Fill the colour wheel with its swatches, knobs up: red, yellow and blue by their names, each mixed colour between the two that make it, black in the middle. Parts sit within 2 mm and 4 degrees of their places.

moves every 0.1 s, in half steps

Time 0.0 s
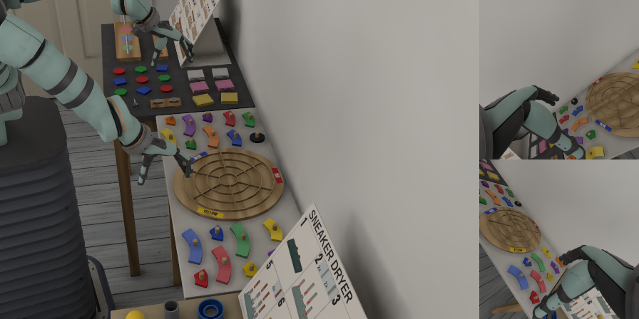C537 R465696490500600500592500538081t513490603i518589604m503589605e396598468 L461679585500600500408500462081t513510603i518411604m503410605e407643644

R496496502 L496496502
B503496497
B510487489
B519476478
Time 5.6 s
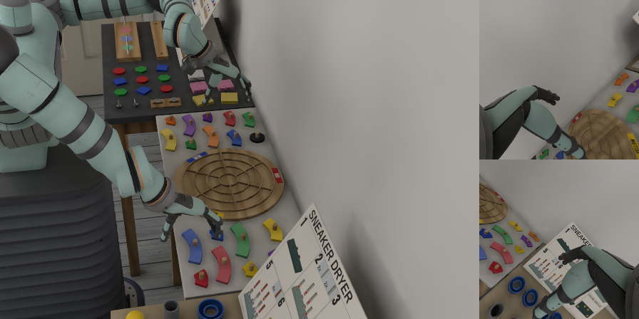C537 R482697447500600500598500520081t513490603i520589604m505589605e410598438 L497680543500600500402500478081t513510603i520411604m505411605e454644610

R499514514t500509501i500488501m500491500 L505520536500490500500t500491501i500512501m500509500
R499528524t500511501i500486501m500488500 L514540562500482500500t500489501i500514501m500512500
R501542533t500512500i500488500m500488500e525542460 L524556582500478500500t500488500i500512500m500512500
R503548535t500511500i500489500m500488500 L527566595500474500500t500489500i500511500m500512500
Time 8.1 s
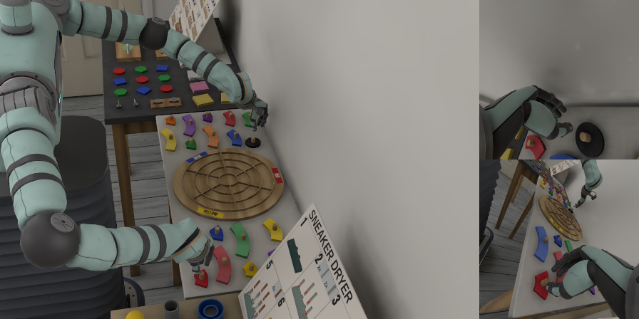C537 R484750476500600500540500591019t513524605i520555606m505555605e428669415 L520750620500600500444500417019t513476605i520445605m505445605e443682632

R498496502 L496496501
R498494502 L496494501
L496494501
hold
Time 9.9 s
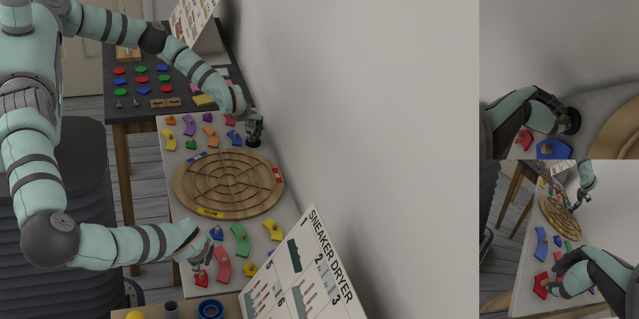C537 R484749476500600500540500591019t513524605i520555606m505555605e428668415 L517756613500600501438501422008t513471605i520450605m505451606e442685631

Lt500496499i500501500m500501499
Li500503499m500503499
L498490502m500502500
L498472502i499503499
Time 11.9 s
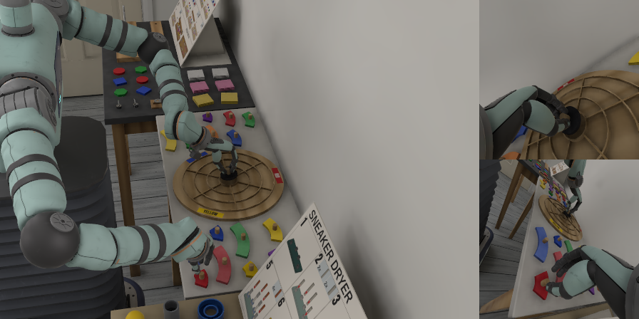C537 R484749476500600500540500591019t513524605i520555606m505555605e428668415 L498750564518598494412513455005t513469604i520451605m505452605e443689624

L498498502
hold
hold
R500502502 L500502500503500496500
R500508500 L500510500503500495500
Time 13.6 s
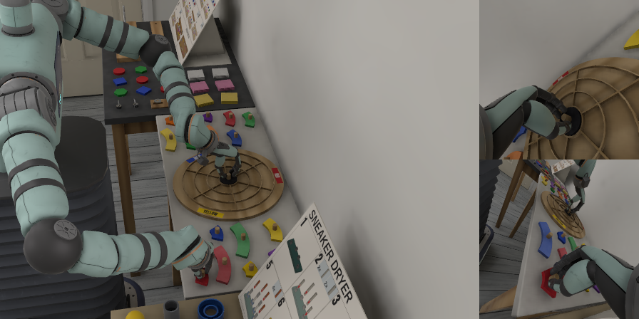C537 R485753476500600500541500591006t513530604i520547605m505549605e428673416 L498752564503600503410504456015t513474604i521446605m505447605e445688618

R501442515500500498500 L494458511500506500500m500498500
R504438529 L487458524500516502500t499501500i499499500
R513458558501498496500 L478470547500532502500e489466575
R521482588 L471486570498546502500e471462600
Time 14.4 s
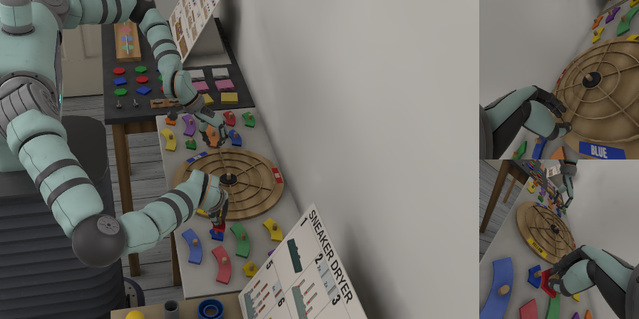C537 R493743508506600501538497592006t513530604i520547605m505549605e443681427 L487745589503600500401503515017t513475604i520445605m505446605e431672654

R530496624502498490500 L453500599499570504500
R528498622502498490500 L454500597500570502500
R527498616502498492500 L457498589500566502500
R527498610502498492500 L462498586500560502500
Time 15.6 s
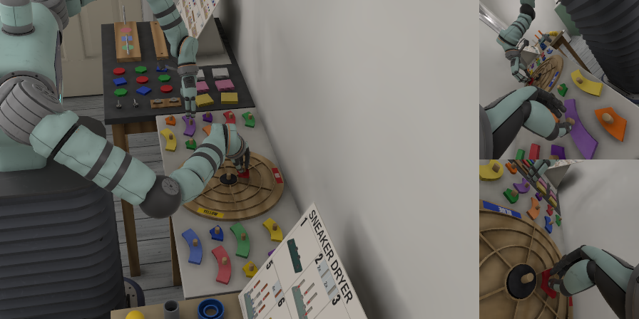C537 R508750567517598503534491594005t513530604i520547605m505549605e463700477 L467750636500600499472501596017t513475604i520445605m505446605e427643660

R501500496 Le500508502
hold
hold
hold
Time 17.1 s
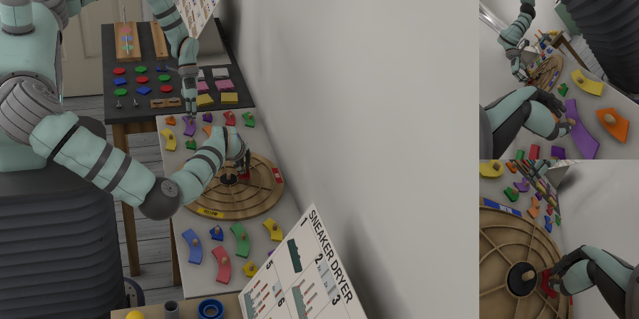C537 R509750566518598504534489594005t513530604i520547605m505549605e462701476 L467750635500600500471500596017t513475604i520445605m505446605e427644660

R497510495 L503512496e504524501
R496508497 L501518496t500498500i500503500m500503500e499528504
R492502498 L498518498t500497500i500504500m500504500e499528504
R492500498499500506500t500503500m500498500 L498516500m500505500e500522502
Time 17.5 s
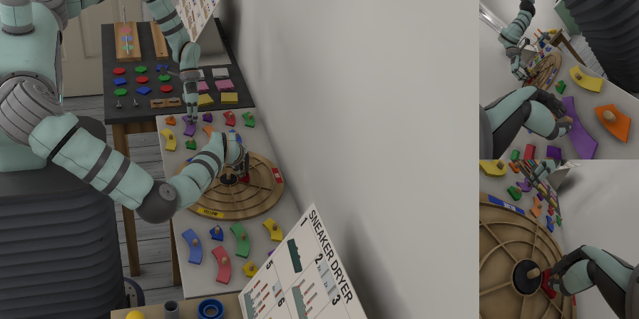C537 R508753566520598507532487594005t513530604i520547605m505548604e461702476 L468754635500600500471500596016t513475604i520446605m505447605e427649660

R502502498495500524500t500501500i500499500m500499500 L498508500t500497500i500504500m500505500e500518502
R508504500493500533500t500499500i500501500m500501500 L498502498i500504500e498508502
R504502501496500522500t500498500i500502500m500502500 Lt500497501e500504500
R500498500t500498500i500503500
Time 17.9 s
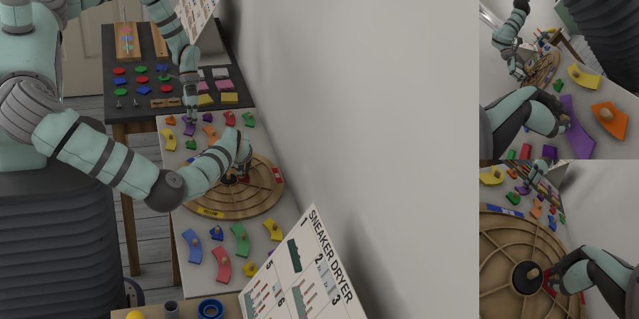C537 R509754566504600504534495594007t513529604i520547605m505550605e465698480 L468757635500600500471500596008t513472604i520451605m505452605e426651661

Rt500497500i500503500m500503500 Lt500498499m500501499
R498490498t500496500i500504500m500504500 L498488498t500497498m500502499
R498478498t500497500i500505500 L498472498i500502499e493486505
R497466495500502500500 L501454496t501495499i500504499m500504499e486472507
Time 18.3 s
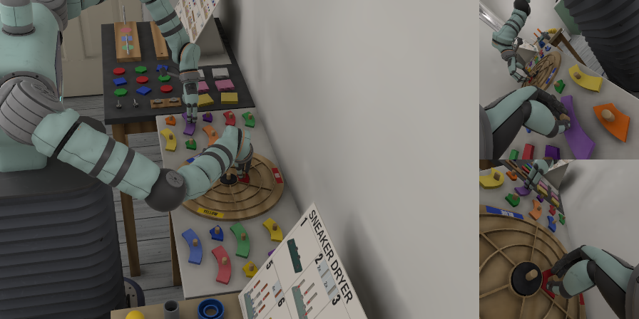C537 R509753566502600503534496594014t513525604i520551605m505553605e465697480 L468755635500600500471500596007t513471604i520451605m506452605e425649662

R493458486500508500500i500503500 L507440487500494498500t500496500m500503500
R488460469500520500500 L517442475500482498500i499503500
R481476445500536502500 L536464452501468496500
R475490423500552502500e469524432 L554484434504456493500
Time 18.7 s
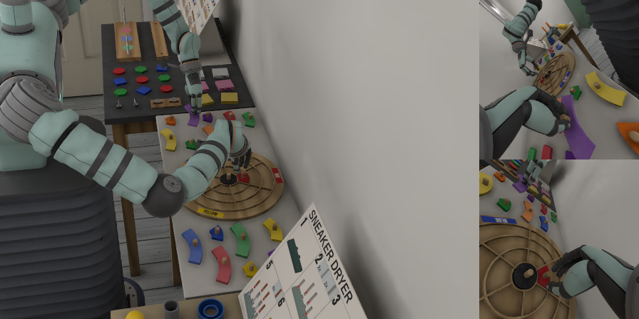C537 R506745560503600502549497587018t513524604i520555605m505554605e464696471 L473744629502600500459501591006t513471605i520452606m506454605e424641662

R470496406500564502500e453536429 L565492421504446491500t501496499
R468498397498570502500 L571496412504440491500t501497499i500502499
R466498395498572502500 L571496411506436491500m500501500
R466500397498572502500 L573498411508436491500t500498499i500501499
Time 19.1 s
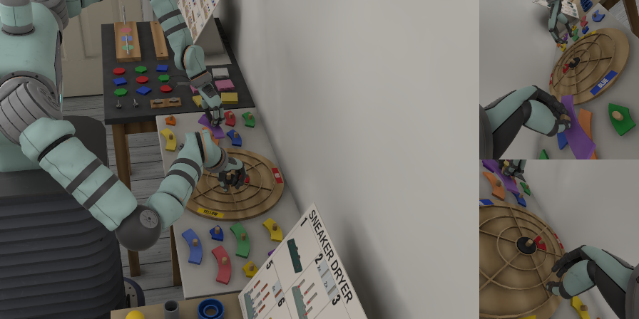C537 R500745538502600501586498552018t513524604i520555605m505555605e453703455 L489743611506600506423501564006t513471605i520452606m506454605e432644655

R468502397497572504500 L573500413508438491500
R469506404499568504500 L568506418508442491500t500497499e566540418
R473512421498556502500 L555514430507452493500t500495499i499502500m500502499
R481516441498540502500 L539520447505464495500t501494498i499503499
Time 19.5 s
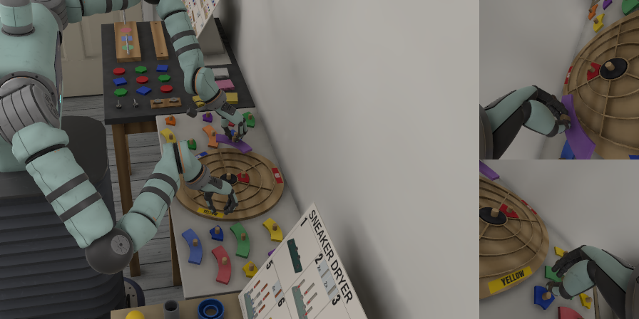C537 R493746518501600501600499505018t513524604i520555605m505555605e440709447 L504745594506599515404502527006t513471604i520452605m506454606e446652639

R486516467498522502500 L520522471503480496500
R492514488498510500500 L509520487502492498500
R496508499498504500500 L501512496t500496499
hold
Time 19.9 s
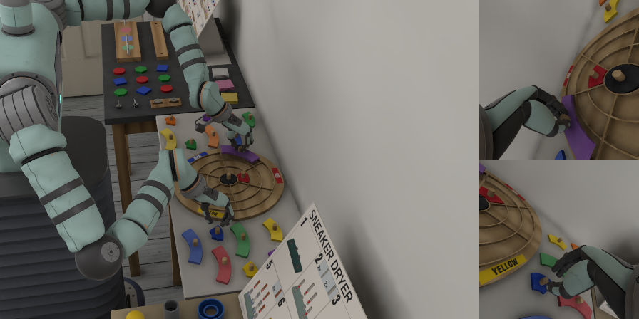C537 R492749513500600501600500494018t513524604i520555605m505555605e436711446 L507749590505598517402502517005t513471604i520452605m506454606e449657632

L498498502500500498500
R498498500
hold
hold
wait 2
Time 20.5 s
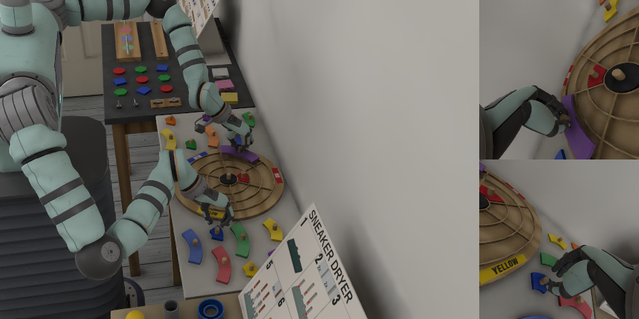C537 R492750513500600500600500494018t513524604i520555605m505555605e436711446 L507750590506598517402503517005t513471604i520452605m506454606e449658632

R497496504 L498498502
R497496505 L497498504
hold
hold
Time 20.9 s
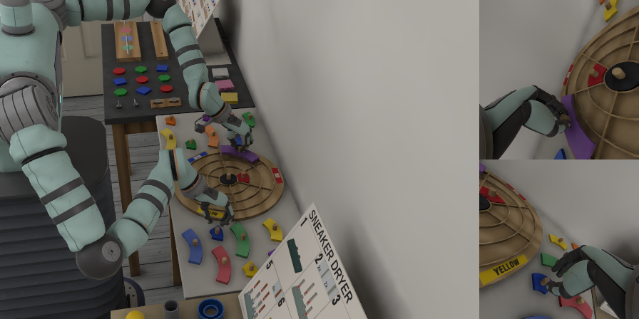C537 R492750513500600500600500494018t513524604i520555605m505555605e436712447 L507750591506598517402503517005t513471604i520452605m506454606e448658633

R498502500 L500502500500496492500
R498508500 L502506498499494485500
R498514500 L500508500498496489500
R500518500t500503500i500497500m500497500e502498500 L498508500
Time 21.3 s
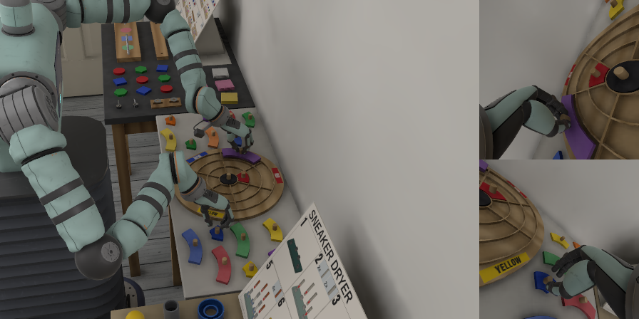C537 R492752513500600500600500494018t513524604i520555605m505555605e436712447 L508751590512598517401509514005t513471604i520452605m506454606e448662634

R500520500t500505500i500495500m500495500e504498501 L497504495
R498518500i500495500 L495500493496500501500t500497499i500501500
R498512500t500505500i500495500m500495500 L498504502480500506500t500499500m500501500
Rt500503499i500498499m500499499 L502506511467500512500t500501500i500499500m500499500e487502524
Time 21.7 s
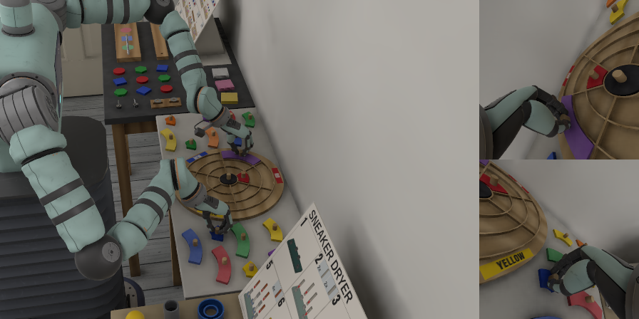C537 R492757513500600500600500494008t513529605i520549606m505549605e436712447 L507753590509599507401508513006t513472604i520452606m506454606e447663635

R498498502t500505498i500497499m500498499 L500506510476500507500t500501500m500498500e491500516
L497500504491500502500t500502500i500498500m500497500e497502505
Rt500505499m500497500 Lt500503500i500497500m500497500
R498494500m500497499 L498494500t500505500i500495500m500494500
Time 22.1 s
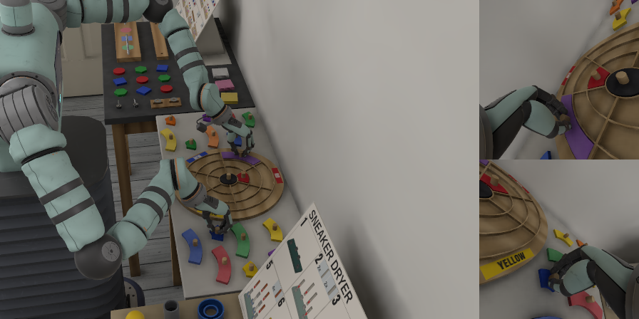C537 R492757513500600500600500494006t513530604i520549605m506549605e436712447 L507754590506600500401506513011t513474604i520449605m506451606e446663637

R498476500i499497499 L498482502t500503500m500494500
R498456502 L498470502
R498442510500492500500 L496462507500498500500
R498440520500482498500 L494460517500494500500
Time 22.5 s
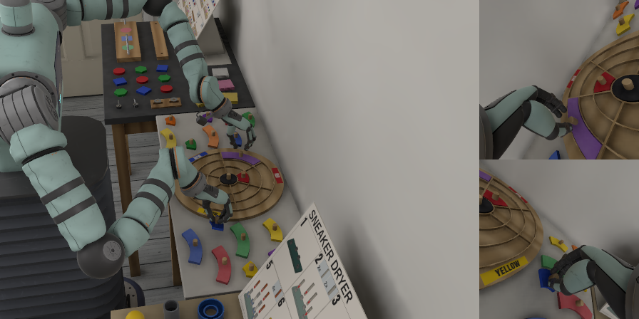C537 R492747515501600501600499498006t513530604i520548605m506548605e437711447 L507748592506600500401506511018t513476604i520446605m506445606e445659639

R497458536501464496500 L493472535500488502500
R497482555501446496500e536466493 L491486553500484502500e487482522
R498494569503432496500 L489494565500482502500
R499496575505422495500 L487496571500478502500
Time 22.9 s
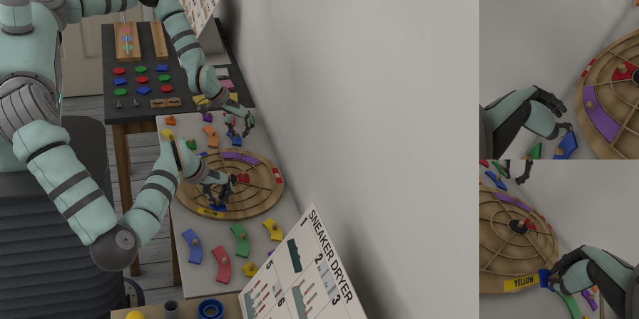C537 R492743528503600502591496541006t513530604i520548605m506548605e444705446 L505745604505600500400505498018t513477604i520446605m506445606e442655645

R496496579507420495500 L487498573500476502500
R496496579509418498500 L487496575500478502500
R498498579509418498500 L485498574501478504500e481488523
R498498579508418500500 L487498575501478504500e484488519
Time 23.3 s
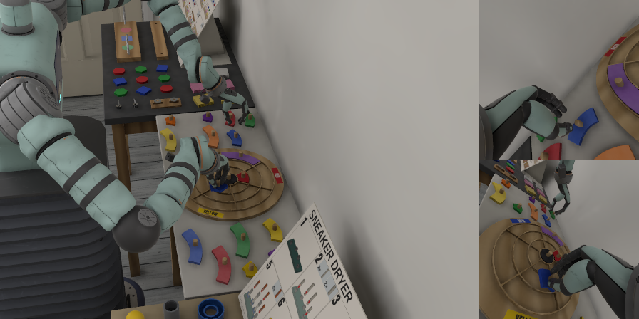C537 R491744545502600508550492586006t513530604i520548605m506548605e455697450 L503745621503600501402503481018t513477604i520446605m506445606e436653652

R498498577510420502500 L487498573500476502500e479494522
R502496578510420502500e554470576 L487496573500476502500e480494520
R504496578510422502500e537494597 L487498575500478502500e482494519
R501500576510426502500 L486502571500478502500
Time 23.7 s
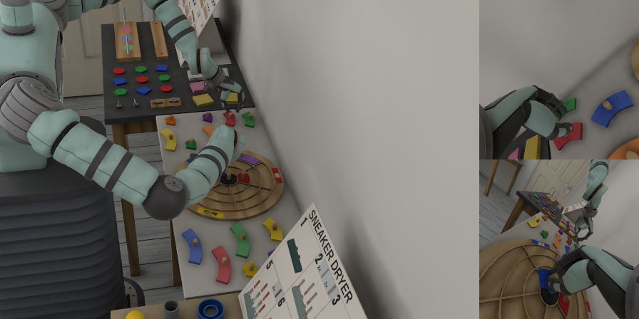C537 R492744561495599513500487599006t513530604i520548605m506548605e467691467 L501745635501600500406501466018t513477604i520446605m506445606e431652657

R499508565508436502500 L488508557500482502500
R496518548505452503500 L491512543500486502500
R496520528504472501500 L493514523
R498520510502486498500 L496512509502496500500
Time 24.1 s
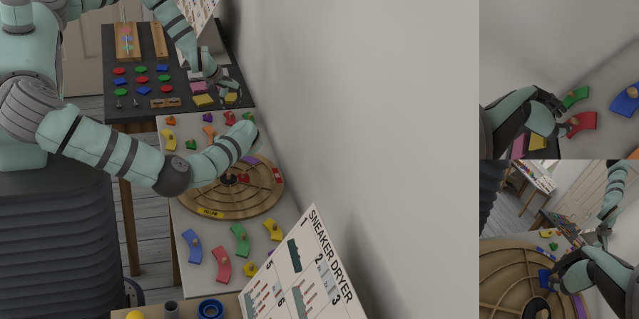C537 R492749572488598514463482591006t513530604i520548605m506548605e467694487 L499749646500600499410499456018t513477604i520446605m506445606e429653659

R498512502 L498506500
R498502498500500500500
hold
hold
hold
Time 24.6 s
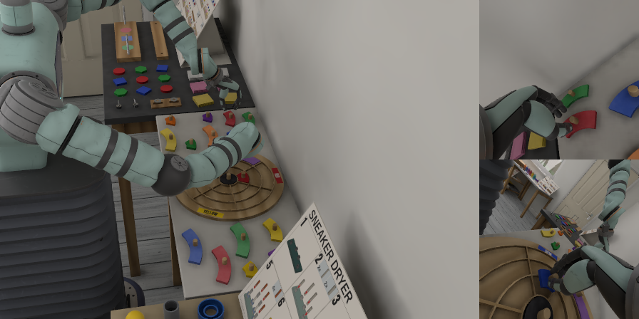C537 R492750572488598514462482591006t513530604i520548605m506548605e467694489 L499750646500600500411500455018t513477604i520446605m506445606e429654659

hold
Rt501505499i500498500
R497498495 L499496496
hold
hold
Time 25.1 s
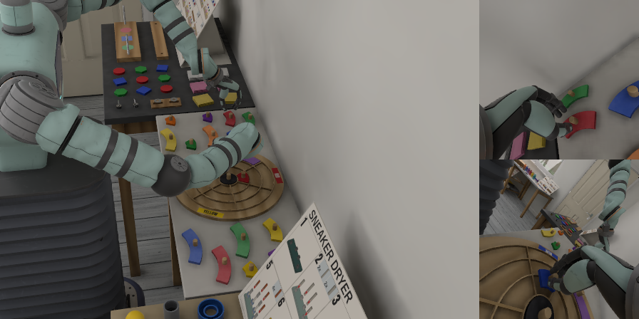C537 R492750572488598514462482591006t513530605i520549606m506548605e467694488 L499750646500600500411500455018t513477604i520446605m506445606e429654659

R498496498
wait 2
R501502496499500504500 L499500496
R503506495501498506500 L501506494
R503508496501498504500 L501514496
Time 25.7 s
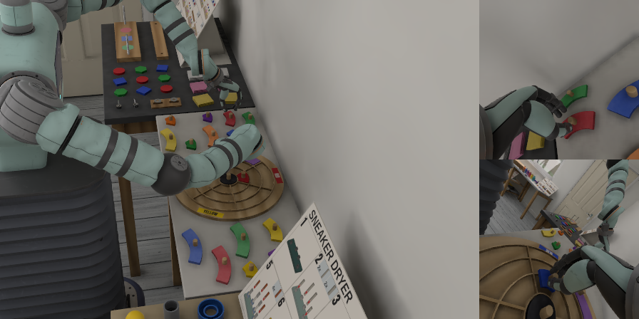C537 R492751572486598514462482591005t513531605i520549606m506548605e467695490 L499751645500600500411500455018t513477604i520446605m506445606e429655658

R499508496 L498518498t500497500i500503500m500504500
R499504494498500500500 L498518498t500495500i500506500m500506500
R501500494495500495500t501504499m500499500 L498516498t500495500m500506500
R498500500485500485500t500501500i500499500 L498510498t500495500i500505500m500505499
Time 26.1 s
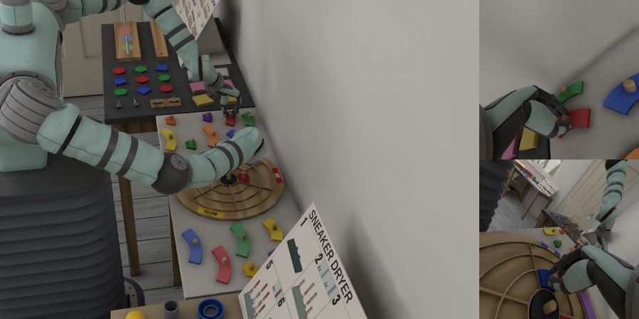C537 R493753571486598512461483591006t513531605i520549606m506549605e466695491 L499756645500600500410500455010t513473604i520450606m506450606e430659657

R491504504476500479500t500499500i500501500m500501500 Lt500499499i500502499m499502499
R493502505483500484500t500498500i500501500 L498498498t500495499i499503499m499503499
R496498501493500494500t500498500i500502500m500502500 L498498498
Rt500497500i500503500m500503500
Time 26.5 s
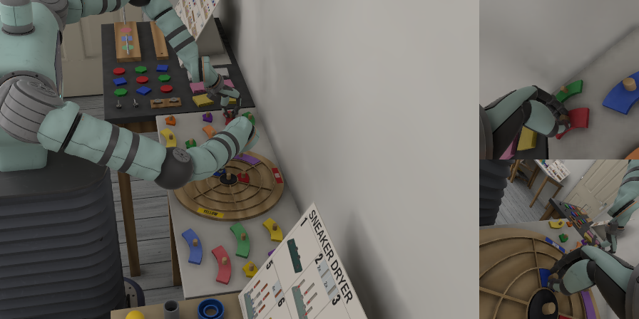C537 R492754572496600500460498592008t513529605i521550606m506550605e468692492 L499757645500600500411500455006t513471604i520452605m505452605e430660657

R498494498t500495500i500505500m500505500 L498494498t501495499i500503499m500502499
R498482498 L498476498m500503499e502482500
R499470496500502500500 L499456496e499470504
R499462484500506500500t499499500 L501442486500500498500t500495498e497462504
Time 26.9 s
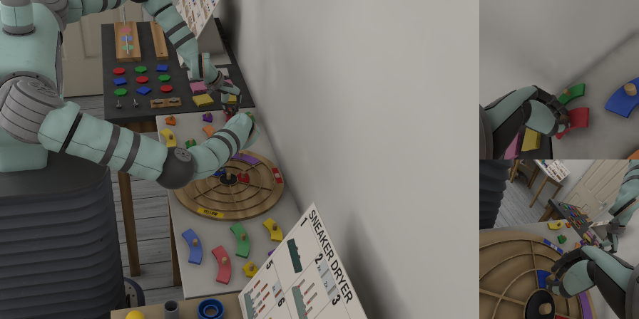C537 R492751572496600500461499592018t513524605i521555606m506554605e469691490 L499752645500600500411500455005t513471604i520453605m505453605e430656658

R501460465500514498500i499500500 L504438470e503460496
R501472435500528498500 L510456441501498496500e520482482
R503488405500542500500 L516480411501498494500e535504466
R506496381500552500500 L522492392501498494500e546516452
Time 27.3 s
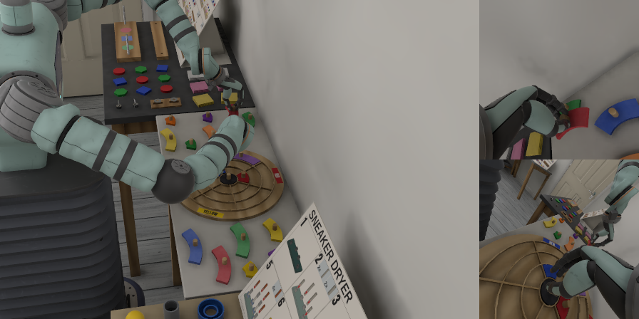C537 R493745558498600500481499598018t512524605i520555606m506555605e470687471 L502744633503600500411503455005t513470604i520453605m505453605e433652655

R507498367500558500500 L527496379502496492500e554522437
R505498364500562500500 L525498377502496490500e556526426
R503498366500562500500 L523496376502496490500e553524419
R503498366498560500500 L523496376502496492500e549526412
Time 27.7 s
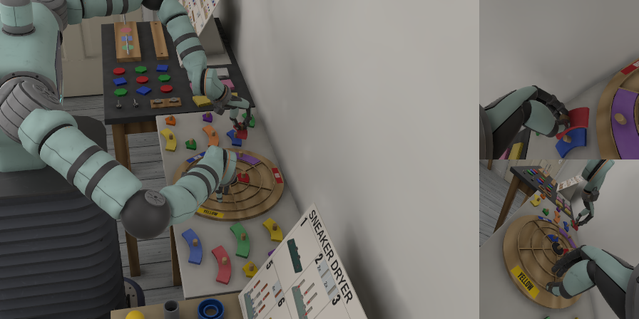C537 R495745528499600502528499596018t512524605i520555606m506555605e459681442 L508743606509600502413509452005t513470604i520453605m505453605e445656639

R507498367498560500500 L525498379500498492500e541530408
R507500369498560500500 L525500380500498490500e534532403
R505504375498558500500 L522504384502496490500e524536401
R505508397498550500500 L517512406502498492500e517538408
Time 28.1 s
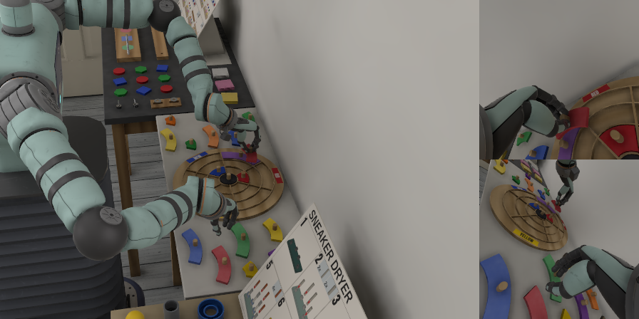C537 R496746499500600501567499574018t512524605i520555606m506555605e443675424 L514744579515599503415515450005t513470604i520453605m505453605e453663618

R504512423498538500500 L513520429
R501516455498522500500 L506522460499500496500
R500514482498510500500 L503518484
R498508498 L500512498
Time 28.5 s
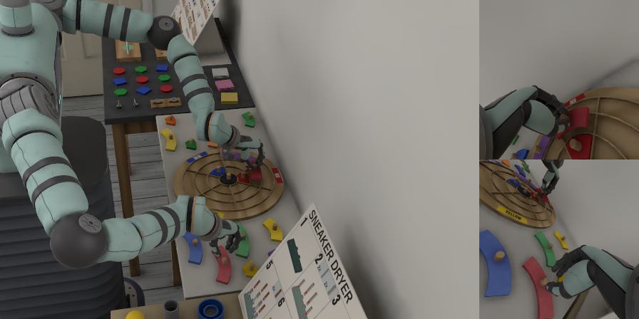C537 R497749487500600501580500559018t512524605i520555606m506555605e437674420 L517749568518598503416517449005t513470604i520453605m505453605e453669607

R498502502 L500504502
L498498502
hold
hold
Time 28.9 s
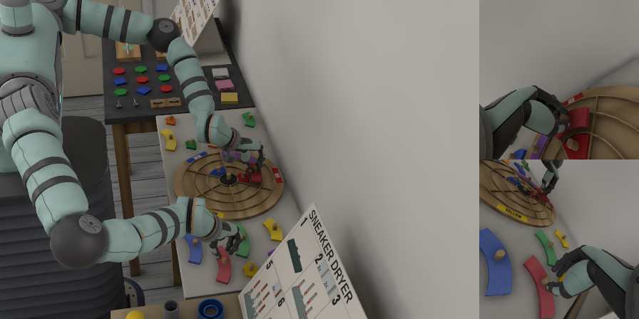C537 R497750487500600500581500559018t512524605i520555606m506555605e437675421 L517750568518598503415517449005t513470604i520453605m505453605e453670606

hold
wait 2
R497496504 L497498504
R497496505 L497498505
hold
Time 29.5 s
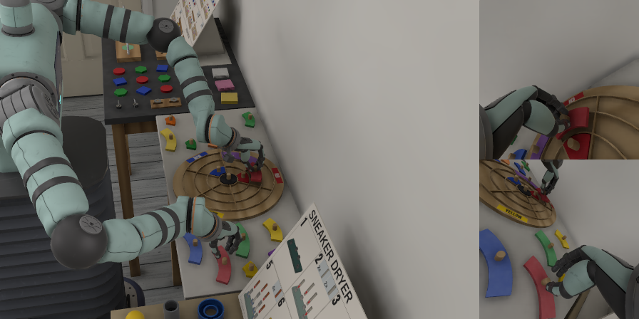C537 R497750487500600500580500559018t512524605i520555606m506555605e437675421 L517750568518598503415517449005t513470604i520453605m505453605e453670607

hold
hold
R500502500 L498502500505504497500
R500506500 L498506500507506493500
R500512500 L498508500505504495500
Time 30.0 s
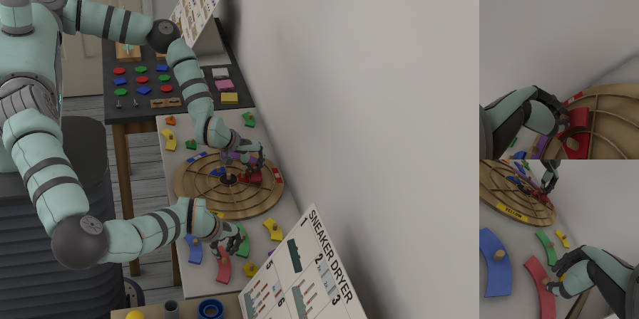C537 R498751487500600500580500559018t512524605i520555606m506555605e437676421 L517751568520598506415521452005t513470604i520453605m505453605e453671606

R498518502t500504500i500496500m500498501 L498508500
R497520504t500506500i500494500m500496501 L494504501
R498516502t500506500i500494500m500495500 L491500502499500504500t500497499m500502499
R498510502i500497499 L499502504496500522500t500499500i500501500m500501500
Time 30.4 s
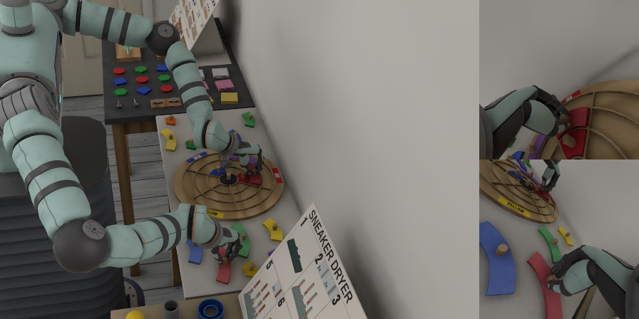C537 R498756487500600500580500559010t513528605i520550606m506552606e437679422 L516753568520598506414520453005t513470604i520452605m505453605e453672605

R498504502t501506499i500496499m500497499 L507506504493500533500t500501500i500499500m500499500
Rt501505498 L504504503495500524500t500502500i500499500m500498500
Rm500498499 L500498502t500502500i500498500m500497500
Rm499497499 Lt500503500i500498500m500497500
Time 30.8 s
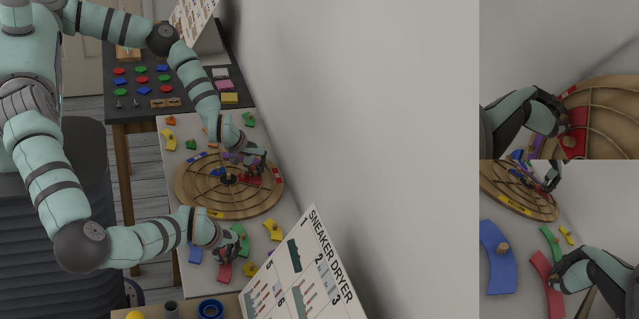C537 R498756487500600500580500559006t513530604i520548605m506550605e437680422 L517754568503600503412504452008t513472604i521451605m505451605e453673605

R496494501t500504499 L498492502498500500500t500504500i500496500m500496500
R496476501 L498482502t500503500i500496500m500495500
R499456504 L496470501
R502442513 L492460509i499498500e505468513
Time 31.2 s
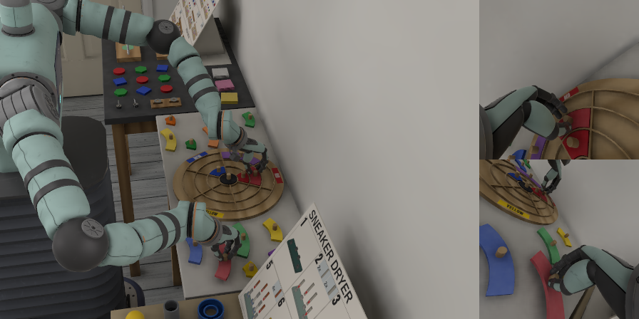C537 R498752488500600500581500559005t513530604i520548605m505549605e437677421 L517751568503600503412504452016t512475604i521447605m505446605e453670606

R507438526500500498500 L488458518e505462524
R515458554501500496500 L479470534
R522482580501498494500 L469488551500498502500
R531492598501498494500 L462496564
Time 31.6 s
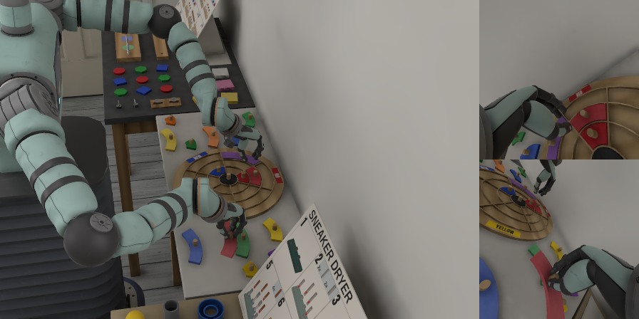C537 R501744499503600501580497560005t513531604i520548605m505549605e443678425 L513745575504600503412504452017t512476604i520446605m505446605e453663615

R535496609499498494500i499497499 L457498571500498502500
R534496613500498492500t500505499 L455498572500498502500
R532494613502498490500e552542586 L455498572499498504500e479480563
R532496613502498490500 L455498572499498504500e475480560
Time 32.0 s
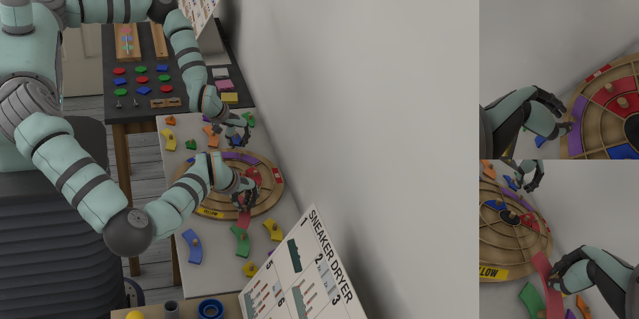C537 R510743523507600501579494561005t513531605i520548605m505549605e455690443 L504745591502600502413503451017t512476604i520446605m505446605e449659630

R534496611502498492500t500505498 L455496572500498502500e471484561
R534496611502498492500 L455498572498496502500e467486563
R534496613502498490500 L455498570e466488556
R534500611502498490500 L457500571500498502500
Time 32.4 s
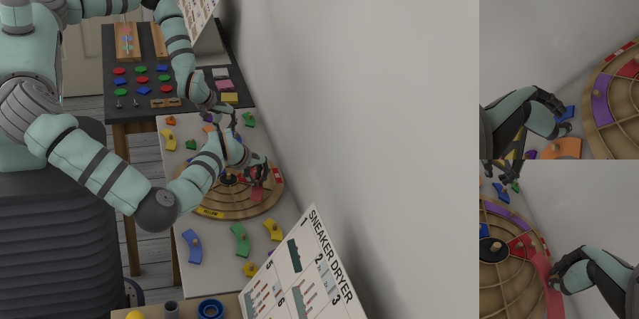C537 R518743548513599502577489562005t512531604i520548605m505549605e463695465 L494745606502600500414502449017t512476604i520446605m505446605e442655644

R532504604502498492500 L458502567500498502500
R525512587502498492500 L462508556500498502500
R519518565 L473514541
R510522539503500496500 L483516523
